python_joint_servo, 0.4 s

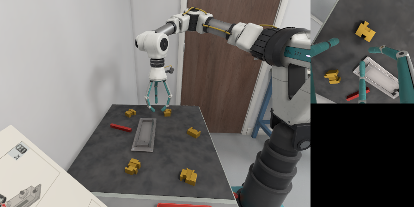R joints 120 46 -121 103 -76 74 135, 513 -175 50, 0 0 -100, -10 99 0, 66, tips 0 -69 200, 21 12 200, -21 12 200. Torso joints 289. Base. Camera 520 473 408, 1 -89 -46, -100 0 -2
arm.servo_j([2.093, 0.801, -2.113, 1.796, -1.323, 1.298, 2.348])
arm.gripper.move(0.066)
arm.move_thumb(0.000, -0.069, 0.200)
arm.move_index(0.021, 0.012, 0.200)
arm.move_middle(-0.021, 0.012, 0.200)
torso.move(0.289)
base.move(0.000, 0.000, 0.000)

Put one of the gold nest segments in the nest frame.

arm.servo_j([2.089, 0.798, -2.114, 1.788, -1.321, 1.298, 2.343])
base.move(-0.045, 0.000, 0.000)
